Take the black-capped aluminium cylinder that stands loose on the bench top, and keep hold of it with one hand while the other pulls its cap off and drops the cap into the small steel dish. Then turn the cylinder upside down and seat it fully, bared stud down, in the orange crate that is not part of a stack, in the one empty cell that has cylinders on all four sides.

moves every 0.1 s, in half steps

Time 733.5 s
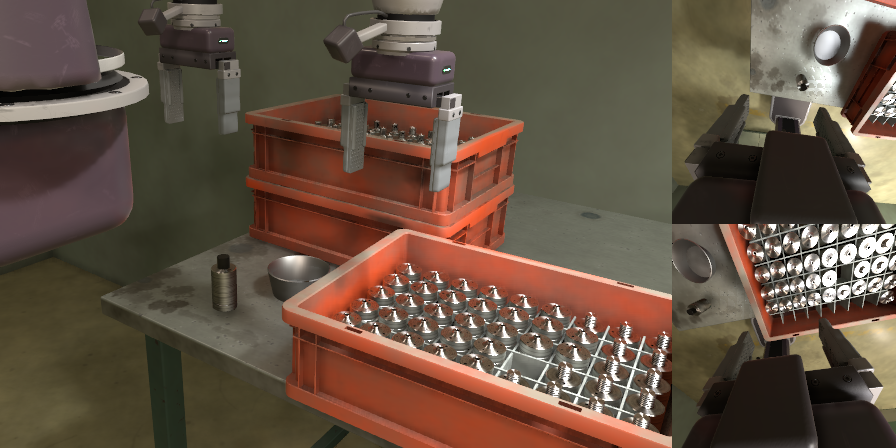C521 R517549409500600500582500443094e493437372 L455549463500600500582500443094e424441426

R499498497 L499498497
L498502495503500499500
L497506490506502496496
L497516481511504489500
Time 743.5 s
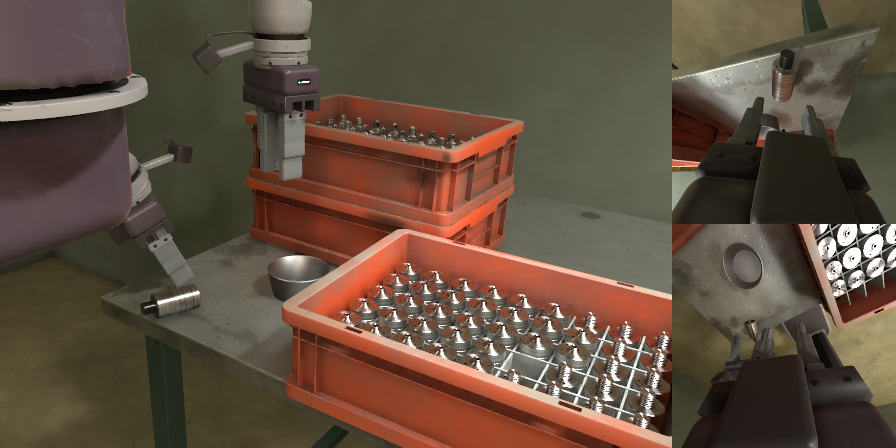C521 R484557434500600500561500421033e474447388 L448597447533590529448492585055e430475433

L499520497500496500500
L499528497499494497500
L499536497499492497500
L497540497499492497500
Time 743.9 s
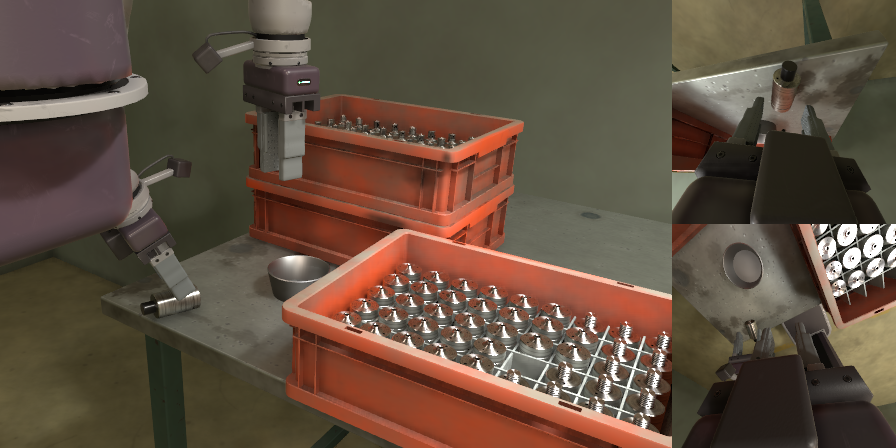C521 R484557434500600500561500421033e474447388 L448603446533590530444493583055e431481433

L499536497
L498528499
L500518500
L499510497
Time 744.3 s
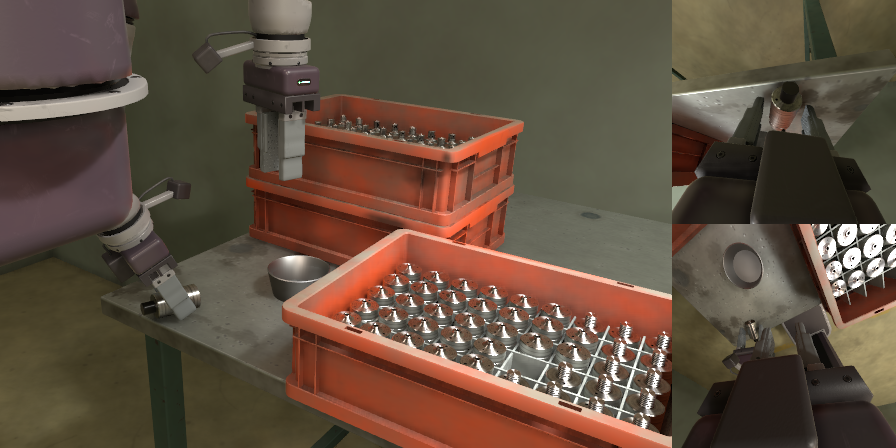C521 R484557434500600500561500421033e474447388 L447610446533590530443494582055e431488433

hold
hold
L501498498500500500460
L501498498500500500460
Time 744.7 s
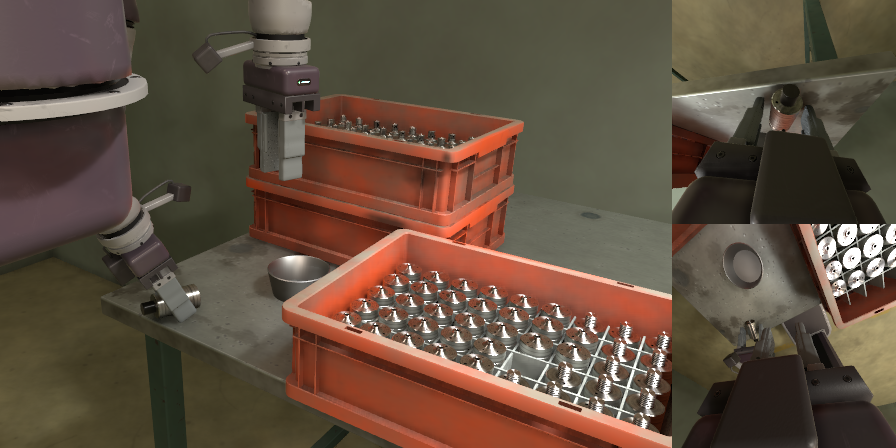C521 R484557434500600500561500421033e474447388 L447610446533590530443494582041e431489433

L499498497500500500460
L498498499500500500490
L498498499500500500490
L501498498500500500490
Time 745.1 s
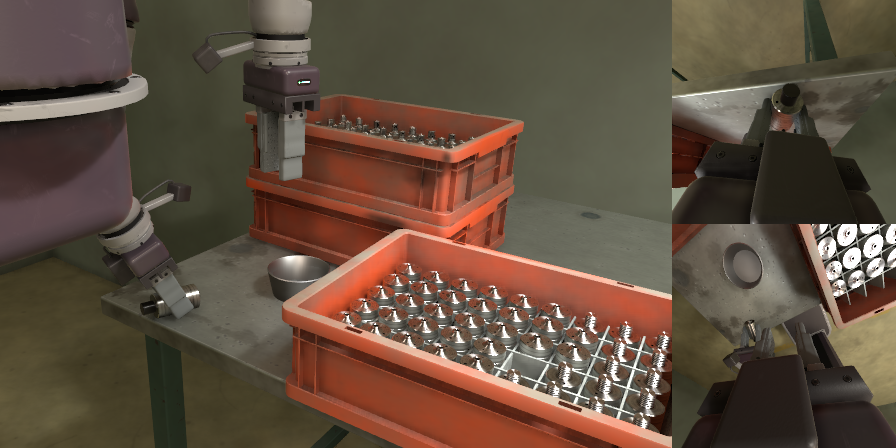C521 R484557434500600500561500421033e474447388 L447610446533590530443494582035e431489433

hold
hold
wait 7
L501488498
L501478498502504501500
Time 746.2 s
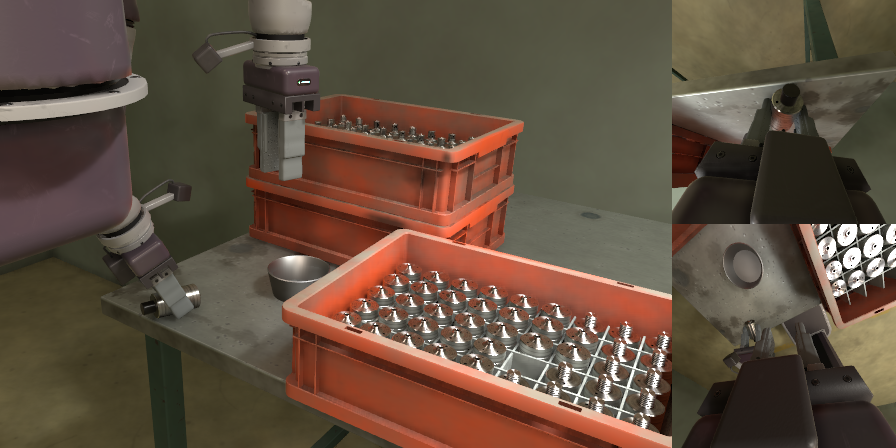C521 R484557434500600500561500421033e474447388 L448610446533590530443494582035e431488433

L503468499509520504500
L503462499519538506500
L505462498527552509500
L507466499533562509500
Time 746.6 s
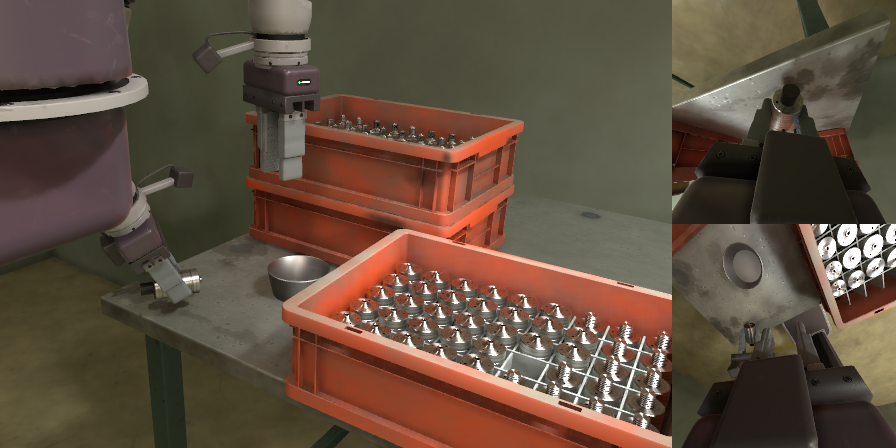C521 R484557434500600500561500421033e474447388 L448603446537587532465481592035e431483433

L508472501537566511500
L506474500539566511500
L507476499540564512500
L507478499542564513500
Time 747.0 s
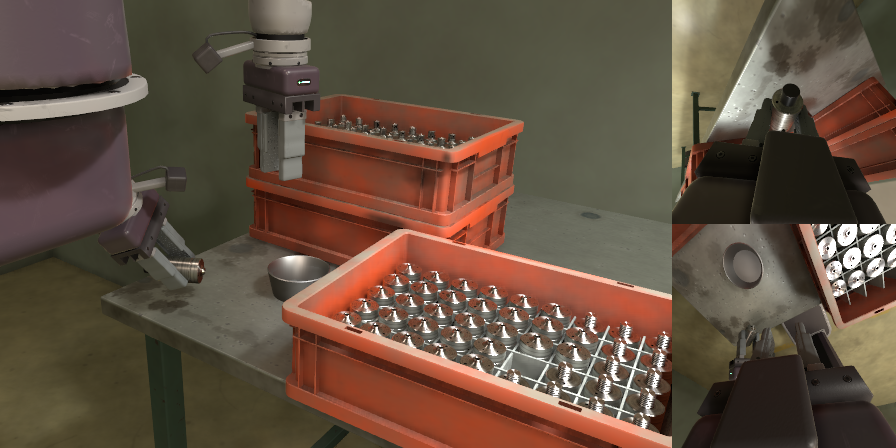C521 R484557434500600500561500421033e474447388 L450597447546581536513454588035e428481433

L506478500544562514500
L507478499544562514500e490504509
L509478499546560514500e489504511
R501498498 L509480499547560512500e486506507
